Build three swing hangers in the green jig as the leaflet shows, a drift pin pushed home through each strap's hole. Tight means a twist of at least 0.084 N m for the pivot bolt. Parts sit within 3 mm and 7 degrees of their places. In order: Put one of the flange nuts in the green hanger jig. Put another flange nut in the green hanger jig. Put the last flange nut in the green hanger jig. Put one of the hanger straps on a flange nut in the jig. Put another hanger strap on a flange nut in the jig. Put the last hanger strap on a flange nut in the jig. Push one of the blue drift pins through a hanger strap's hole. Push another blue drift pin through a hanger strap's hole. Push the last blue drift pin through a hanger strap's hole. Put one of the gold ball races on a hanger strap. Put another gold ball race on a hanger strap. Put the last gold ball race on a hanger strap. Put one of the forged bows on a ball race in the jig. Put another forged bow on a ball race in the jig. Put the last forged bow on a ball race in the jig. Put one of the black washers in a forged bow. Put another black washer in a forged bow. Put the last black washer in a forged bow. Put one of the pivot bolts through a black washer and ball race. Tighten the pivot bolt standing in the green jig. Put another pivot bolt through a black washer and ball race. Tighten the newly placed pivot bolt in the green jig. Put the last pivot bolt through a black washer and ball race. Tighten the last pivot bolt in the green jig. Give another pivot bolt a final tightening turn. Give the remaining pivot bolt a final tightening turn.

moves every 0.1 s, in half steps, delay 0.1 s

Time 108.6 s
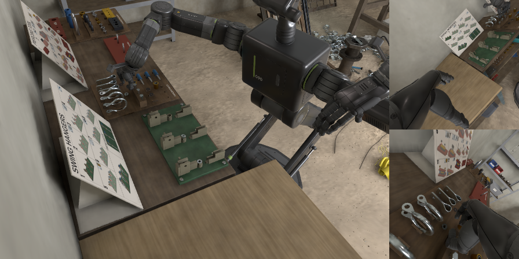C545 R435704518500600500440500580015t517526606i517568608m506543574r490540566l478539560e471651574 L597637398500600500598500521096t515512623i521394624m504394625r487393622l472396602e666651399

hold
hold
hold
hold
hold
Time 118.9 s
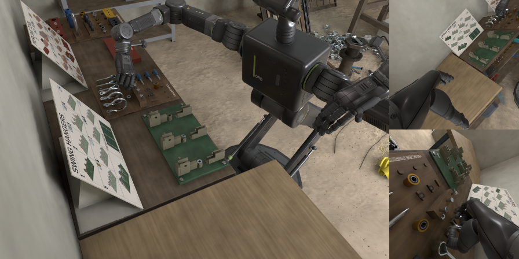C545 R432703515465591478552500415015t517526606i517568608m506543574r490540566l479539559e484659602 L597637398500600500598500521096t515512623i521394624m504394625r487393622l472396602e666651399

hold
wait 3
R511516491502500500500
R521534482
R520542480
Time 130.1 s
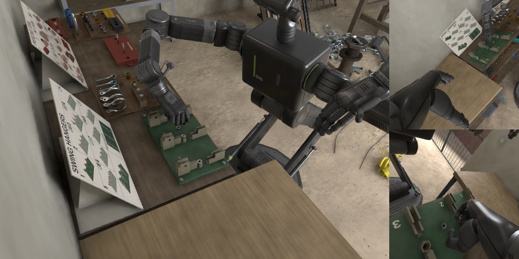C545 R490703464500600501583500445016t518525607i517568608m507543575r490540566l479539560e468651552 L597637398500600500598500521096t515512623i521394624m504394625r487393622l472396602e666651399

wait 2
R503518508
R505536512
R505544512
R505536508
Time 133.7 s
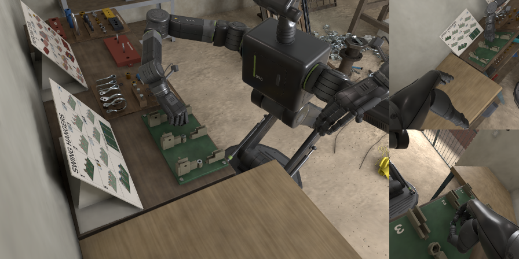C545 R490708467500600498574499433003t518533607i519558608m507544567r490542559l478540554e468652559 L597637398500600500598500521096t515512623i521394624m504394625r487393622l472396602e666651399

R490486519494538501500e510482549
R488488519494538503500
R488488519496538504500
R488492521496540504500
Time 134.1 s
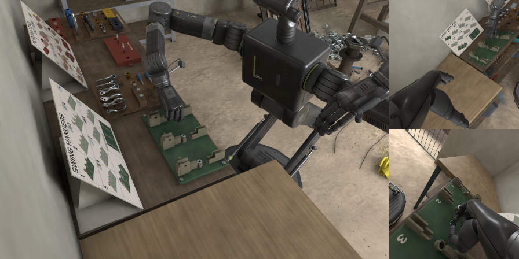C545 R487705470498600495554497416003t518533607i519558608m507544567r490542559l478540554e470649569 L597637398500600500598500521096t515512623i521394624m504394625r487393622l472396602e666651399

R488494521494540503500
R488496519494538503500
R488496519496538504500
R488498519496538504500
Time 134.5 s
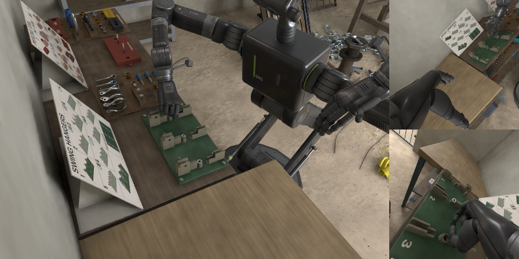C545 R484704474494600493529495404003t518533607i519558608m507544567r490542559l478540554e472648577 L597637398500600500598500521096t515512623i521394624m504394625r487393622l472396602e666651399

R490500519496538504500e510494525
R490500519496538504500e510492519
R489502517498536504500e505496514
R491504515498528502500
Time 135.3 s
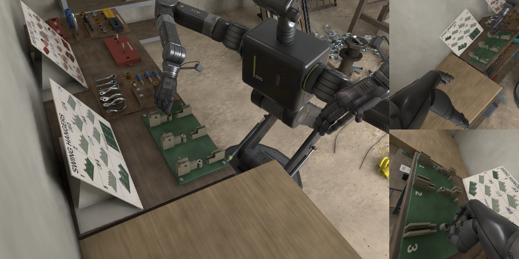C545 R480704479486599493488492401003t518533607i519558608m507544567r490542559l478540554e475647583 L597637398500600500598500521096t515512623i521394624m504394625r487393622l472396602e666651399

hold
hold
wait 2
R500514500498504500500
R500528500498506498500
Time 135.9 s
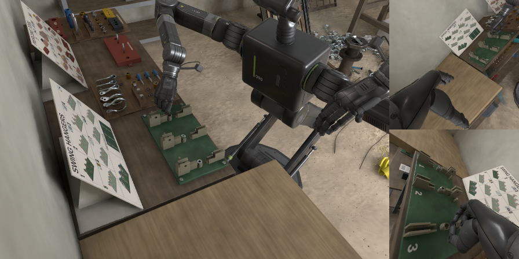C545 R480705479486599494488492401003t518533607i519558608m507544567r490542559l478540554e475647583 L597637398500600500598500521096t515512623i521394624m504394625r487393622l472396602e666651399

R502528502498506498500
R500514502
R502504502
R502504502
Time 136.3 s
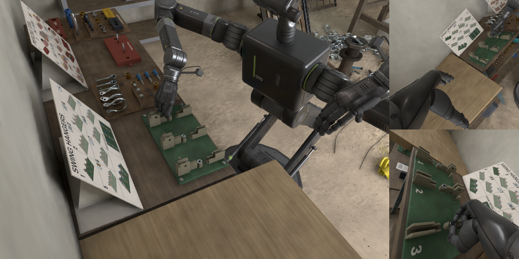C545 R480709479486599493484491402003t518533607i519558608m507544567r490542559l478540554e474649583 L597637398500600500598500521096t515512623i521394624m504394625r487393622l472396602e666651399

hold
R504504504500498500500
R504504504502490502500
R504504504504482502500
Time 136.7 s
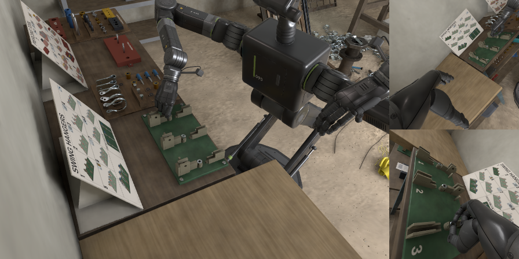C545 R481709479486599492485490402003t517533606i519558608m507544567r490542559l478540554e474650583 L597637398500600500598500521096t515512623i521394624m504394625r487393622l472396602e666651399

R504504502504478502500
R504504500504476500500
R502504500504476500500
R500504502504476502500
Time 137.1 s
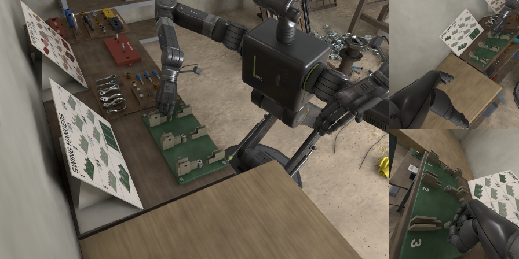C545 R481709479486599493500493400003t517533606i519558608m507544567r490542559l478540554e474649583 L597637398500600500598500521096t515512623i521394624m504394625r487393622l472396602e666651399

R500504502504476502500
R502504504504476502500e498494496
R502504502504476502500
R502504500504474502500
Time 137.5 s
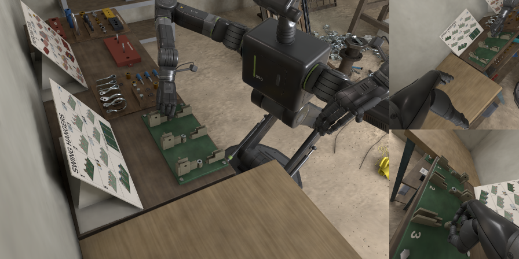C545 R481709479486599493517495402003t517533606i519558608m507544567r490542559l478540554e474649583 L598637398500600500598500521096t515512623i521394624m504394625r487393622l472396602e666651399

R500502500502476502500
R500502500502476502500
R500498502502476502500
R500498504504476502500
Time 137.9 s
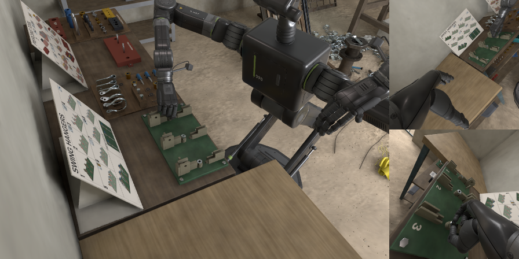C545 R481710479486599493533498406003t517533607i519558608m507544567r490542559l478540554e474649581 L597637398500600500598500521096t515512623i521394624m504394625r487393622l472396602e666651399

R502498502504476502500
R504498500504476500500
R502498500502476500500
R500498502502476502500
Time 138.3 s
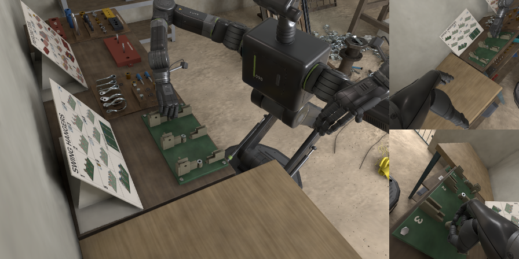C545 R481710479486599493548501412003t518533607i518558608m507544567r490542559l478540554e473649579 L597637398500600500598500521096t515512623i521394624m504394625r487393622l472396602e666651399

R502498504504476502500e495498486
R502500504504476502500 Le500500500
R502500502502478502500
R502498500502478502500
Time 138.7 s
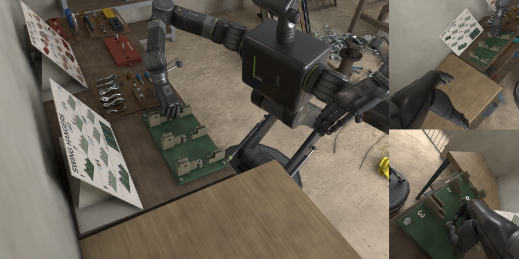C545 R481710479486599493562503422003t519533607i518558608m507544567r490542559l478540554e472649576 L597637397500600500598500521096t515512623i521394624m504394625r487393622l472396602e665652399

R502500502504476502500
R500500502504476502500
R500500502504476502500
R500498504502476502500
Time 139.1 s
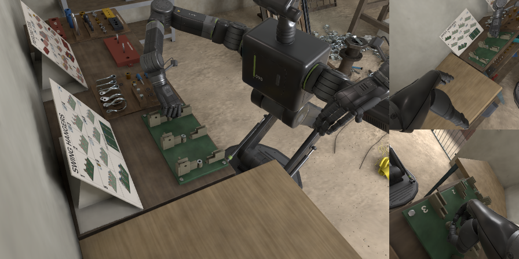C545 R482710479486599493574506433003t519533607i518558608m507544567r490542559l478540554e471649573 L597637398500600500598500521096t515512623i521394624m504394625r487393622l472396602e666651399

R502498502502476502500
R502498500502478502500t498501498i501496498
R500498498504478502500
R500498500504480502500
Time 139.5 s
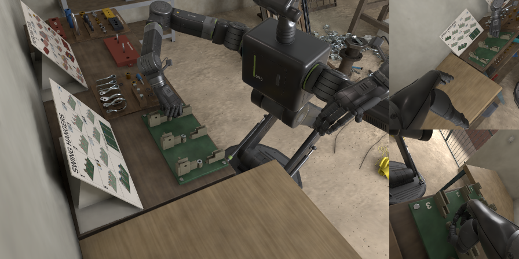C545 R482710479486599493584508446003t519532607i519558608m507544567r490542559l478540554e470650569 L597637398500600500598500521096t515512623i521394624m504394625r487393622l472396602e666651399

R498498500503496494500t497502498
R496500498505516486500
R496500498506528479500e500500500
R494500499508532479500
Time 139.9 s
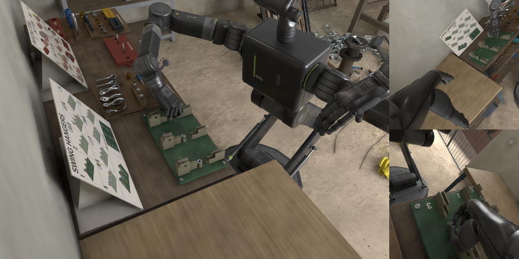C545 R482710479493600496584504446003t519532606i519558608m507544567r490542559l478540554e469650567 L597637398500600500598500521096t515512623i521394624m504394625r487393622l472396602e666651399

R496500498505532488500
R496502498502530496500
hold
R496500500500508500500
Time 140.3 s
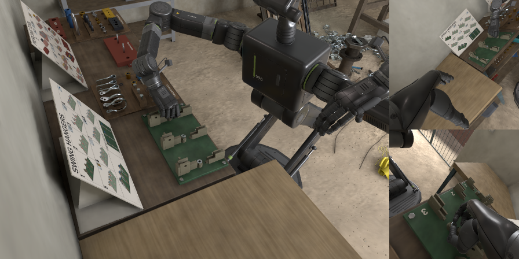C545 R482710479500600500572500430003t518532606i519558608m507544567r490542559l478540554e470650569 L597637398500600500598500521096t515512623i521394624m504394625r487393622l472396602e666651399

hold
hold
hold
Rt500501499i500498499
Rt501500500i500499500
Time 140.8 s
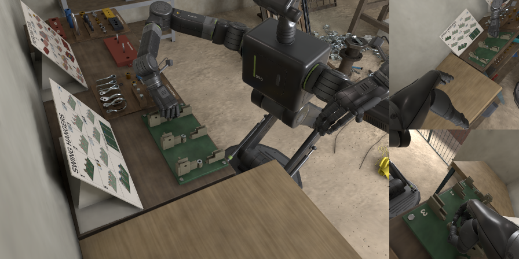C545 R482710479500600500571500429003t518533606i519558608m507544567r490542559l478540554e470650570 L598637398500600500598500521096t515512623i521394624m504394625r487393622l472396602e666651399

Rt500499500i500501500
Rt500498500i500502500
Rt500497500i500503500
R498498500t499496500i499504500
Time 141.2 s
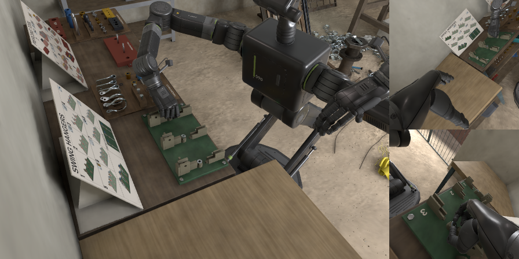C545 R482710479500600500571500429005t518531606i519559607m507544567r490542559l478540554e470650570 L597637398500600500598500521096t515512623i521394624m504394625r487393622l472396602e666651399

Rt499495500i499508500m500500503r500500502l500500502
Ri498509500m500500505r500500503
Rt500499500i499505500m500500506r500500503
Rt500502500i499500500l500500502
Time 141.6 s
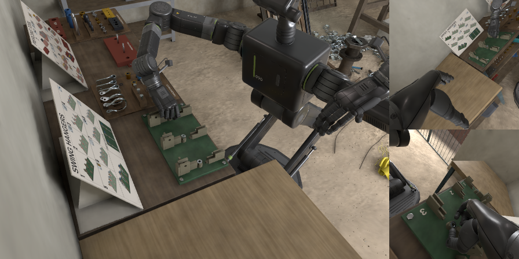C545 R481710479500600500570500429014t517526606i518567607m507543570r490541562l478540555e470650570 L597637398500600500598500521096t515512623i521394624m504394625r487393622l472396602e666651399

Rt500502500m499500503r500500502
Rr500500502l500500502
Rr500500502
Rl501500501
Rr500499501l501500501
R502496502t500502500i500498500r500499501l501499502
R502482500498502500500t500505500i500495500r500499501
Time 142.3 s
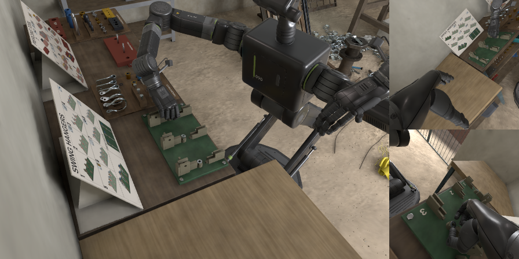C545 R481710479500600500570500429012t517528606i517566607m506543574r490541565l479540558e470650570 L597637398500600500598500521096t515512623i521394624m504394625r487393622l472396602e666651399

R505466494498506502500
R517462470495512506500i500495500
R531470445493520509500i500495500e499468470
R539482422491526511500t500501500i500495500e498462452
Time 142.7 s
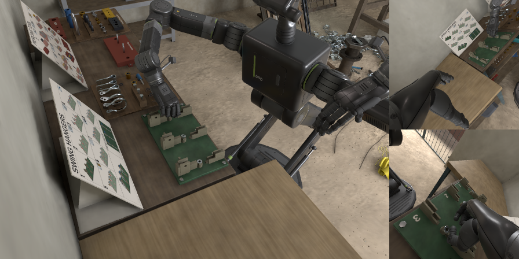C545 R483705475497600498566500425005t517533606i518561608m506543574r490540566l479539560e470648569 L597637398500600500598500521096t515512623i521394624m504394625r487393622l472396602e666651399

R545492414491528513500t501502500i501495500e500454434
R545502418491524511500t501503500i501495500e504456427
R542504424491522511500t500503500i501495500
R531512443495518508500t500503500i501495500
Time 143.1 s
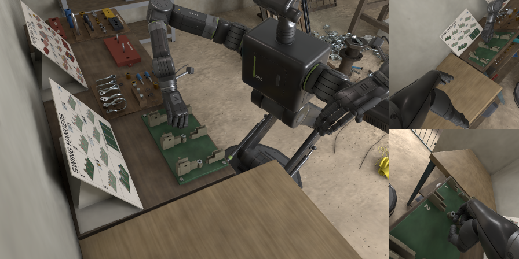C545 R492704458489599494551500414000t518535606i519556608m506543574r490540566l479539560e470639557 L597637397500600500598500521096t515512623i521394624m504394625r487393622l472396602e666651399

R521510462495512506500t500503500
R511506483t500503500i500497499
Rt500503500
Rt500504500
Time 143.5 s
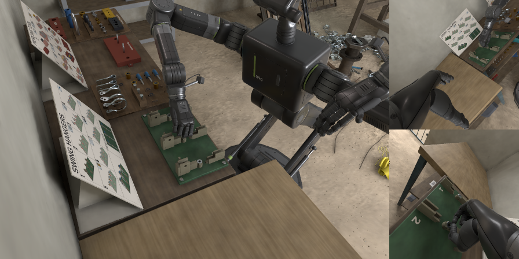C545 R495706450485599492545500411000t518538607i519552608m506543574r490540566l479539560e472634547 L597637397500600500598500521096t515512623i521394624m504394625r487393622l472396602e666651399

R498498502t500505500i500499500
Rt500502498i500497498m500500499r500500499l500500499
Rt500502498m500500497r500500497l500500497
hold
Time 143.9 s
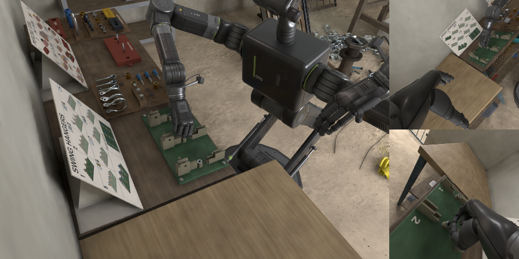C545 R495706450485598492545500411000t517540607i519552608m506543574r490540565l479539559e472634547 L597637397500600500598500521096t515512623i521394624m504394625r487393622l472396602e666651399

Rm500500497r500500497l501500497
Rm500500497r500501498l500501498
R500498504r500501498
hold
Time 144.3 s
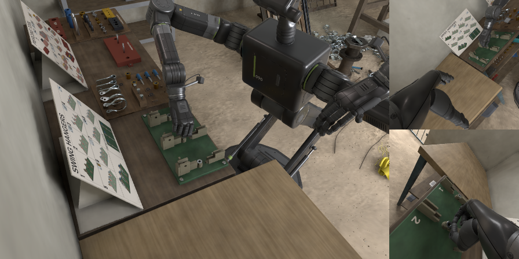C545 R495706450485598492545500411000t517540606i519551608m506543569r490541562l478540556e472635547 L597637398500600500598500521096t515512623i521394624m504394625r487393622l472396602e666651399

R498498504t500502499m500500499
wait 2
Ri501498499
R502502502t501501499
R502508502
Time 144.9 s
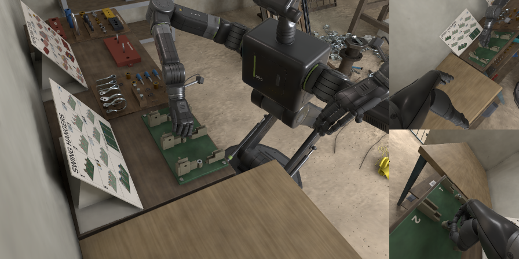C545 R495706451485598492545500411000t517540606i519551608m506543568r490541561l478540555e472635547 L597637397500600500598500521096t515512623i521394624m504394625r487393622l472396602e666651399

R500514504t500501499
R500516504
R500514504
hold
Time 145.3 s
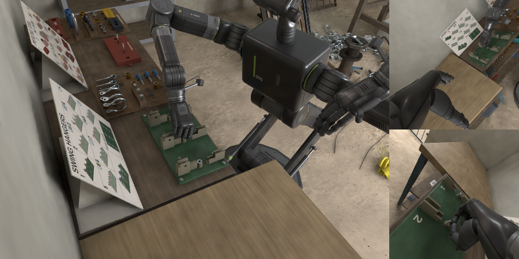C545 R495709451485599492545500411000t517539606i520551608m506543568r490541561l478540555e471636547 L597637397500600500598500521096t515512623i521394624m504394625r487393622l472396602e666651399

hold
hold
R500482502
R500470502
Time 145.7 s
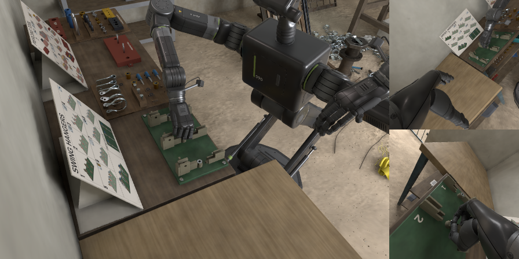C545 R495709451485599492545500411000t517539606i520551607m506543568r490541561l478540555e471636546 L597637398500600500598500521096t515512623i521394624m504394625r487393622l472396602e666651399

R500472502
hold
hold
hold
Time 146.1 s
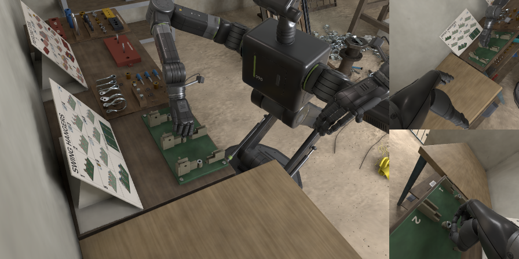C545 R495705451485598492545500411000t517539606i520551607m506543568r490541561l478540555e472635547 L597637398500600500598500521096t515512623i521394624m504394625r487393622l472396602e666651399

hold
Ri500499499
Rt501498503i499504506
Rt500485514i496521517m500500502
Rt498466519i495542518m500500504r500500502l501500501
Rt498456513i497545509m500500505l501499502
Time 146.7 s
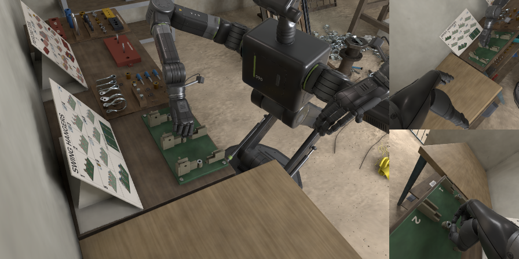C545 R495706451485598492545500411000t518536611i519557616m506543569r490541561l478540555e472635547 L597637398500600500598500521096t515512623i521394624m504394625r487393622l472396602e666651399

Rt498464504i499530500m500500504r500501503l501498503
Ri500513497r500500502l500499503
Rt499492498i500506498r500500502
hold
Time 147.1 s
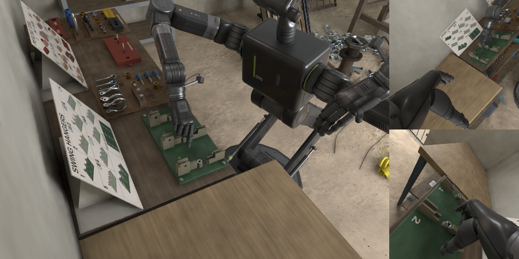C545 R495706451485598492545500411067t515491624i515602625m506543574r490541564l479539558e472635547 L597637397500600500598500521096t515512623i521394624m504394625r487393622l472396602e666651399

Rr500499501
Rt500499500i500501500
hold
hold
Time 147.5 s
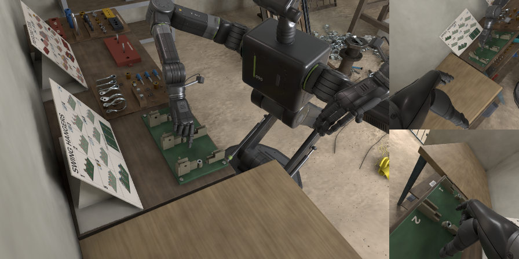C545 R495706451485598492545500411072t515488623i515606624m506543574r490540566l479539559e472635547 L597637397500600500598500521096t515512623i521394624m504394625r487393622l472396602e666651399

hold
hold
R489476513t500504501i500496501e503490516
R474452528502500498500t500510502i500491502
R454438548502502496500t500511501i500487501
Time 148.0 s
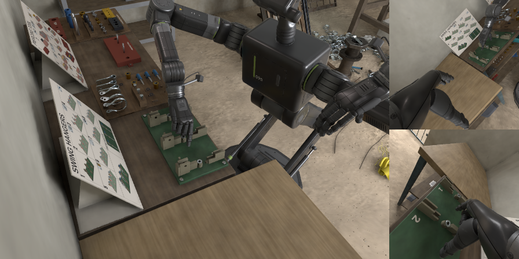C545 R494703452485598492545500411068t515490624i515603624m506543574r490540566l479539559e472634548 L597637397500600500598500521096t515512623i521394624m504394625r487393622l472396602e666651399

R437442566502502496500t500513500i500486500
R426452577502500496500t500510500i500489500e503518582
R423462581504498496500t500511500i500488500
R421470583504500496500t500513500i500487500
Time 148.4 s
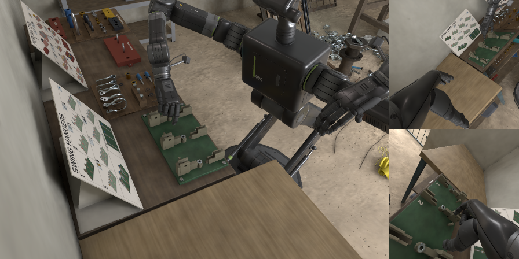C545 R481692465488599493545500411045t515505625i515587625m506543574r490540566l479539559e472637564 L597637398500600500598500521096t515512623i521394624m504394625r487393622l472396602e665651399

R421478585504500496500t500512500i500488500
R417484586504500496500t500510500i500488500e511526557
R417488586504500496500t500509500i500488500e512518547
R419490583504500496500t500509500i500490500e514514543
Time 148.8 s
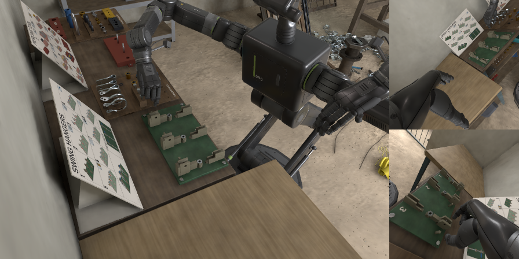C545 R465688482491599495545500411024t515518625i515571625m506543574r490540566l479539559e474643578 L597637398500600500598500521096t515512623i521394624m504394625r487393622l472396602e666651399

R419492583504500496500t500510500i500495500
R419496583t500503499i500496499
R419498585502500496500t501511497i502487496m500500498r500500498l500500499
R419502585504500496500t500503500i500499500m500501500r500500501l500500501
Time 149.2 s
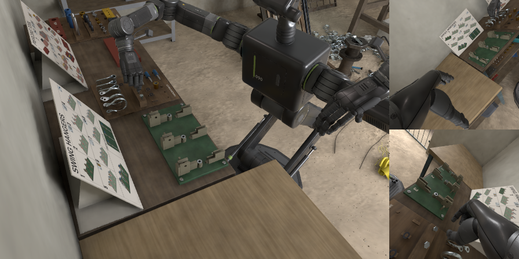C545 R448687499494600496545500411011t515527624i516563625m506543574r490540566l479539559e476646586 L597637398500600500598500521096t515512623i521394624m504394625r487393622l472396602e666651399

R419504585t501508499i501494499m500500499r499500500l500500499e500504502
R419508583504500498500t501514496i502489496m500500497r500501498l501501498e498502496
R421512581t499500500i500501500m500500501r500500501l501500500e493500487
R421516581504500496500t499494502i498509503r500500501l500500501e488502475
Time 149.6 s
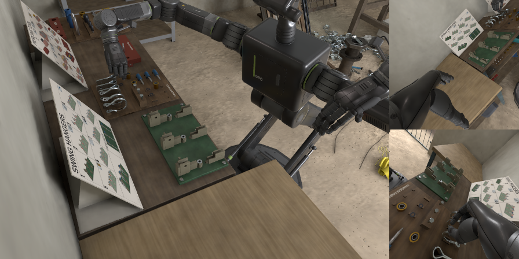C545 R431689516497600498545500411000t516539622i518552622m506544572r490541564l479539558e476648587 L597637398500600500598500521096t515512623i521394624m504394625r487393622l472396602e666651399

R423520581i498511503m500500502e483502463
R428524575504500498500m500500501
R434526568504500498500
R447526555
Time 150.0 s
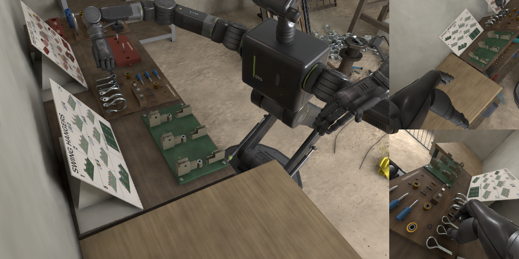C545 R415693532499600499545499411007t515531625i516563625m506544574r490540566l478539559e473649580 L597637398500600500598500521096t515512623i521394624m504394625r487393622l472396602e665652399

R461522540
R480514520502500500500
R495504506
hold
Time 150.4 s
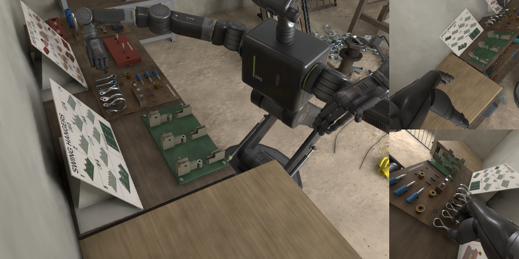C545 R408698539500600500545499411008t515530625i516563625m506544574r490540566l478539559e469653568 L597637398500600500598500521096t515512623i521394624m504394625r487393622l472396602e665651399

hold
hold
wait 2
R502498498
R504496496
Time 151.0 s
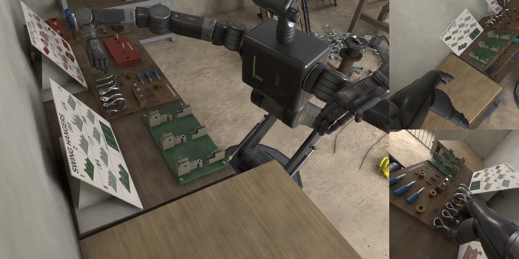C545 R408698539500600500545500411008t515530625i516563625m506544574r490540566l478539559e469653568 L597637398500600500598500521096t515512623i521394624m504394625r487393622l472396602e666651399

R504496498
hold
hold
hold
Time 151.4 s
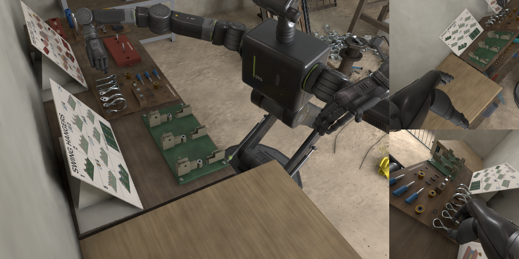C545 R409698539500600500545500411008t515530625i516563625m506544574r490540566l478539559e469653568 L597637398500600500598500521096t515512623i521394624m504394625r487393622l472396602e666651399

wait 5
R502498502
hold
hold
R502516502
R502536502
R500542502
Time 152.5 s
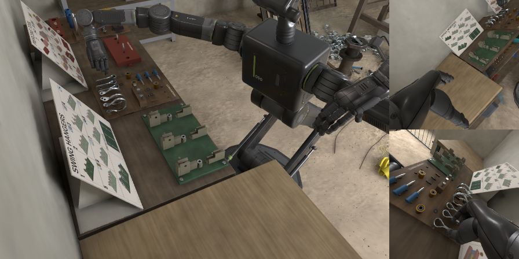C545 R409700539500600500545500411008t515530625i516563625m506544574r490540566l478539559e469653568 L597637398500600500598500521096t515512623i521394624m504394625r487393622l472396602e666651399

R500536502
R502528502
R502522502
R502512500
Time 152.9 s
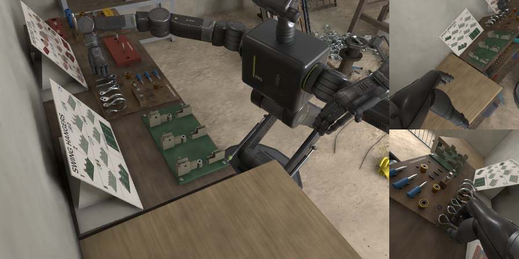C545 R409708539500600500545500411008t515530625i516563625m506544574r490540566l478539559e469657569 L597637398500600500598500521096t515512623i521394624m504394625r487393622l472396602e665651399

hold
R502498500
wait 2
Rt500506500i500496501
hold
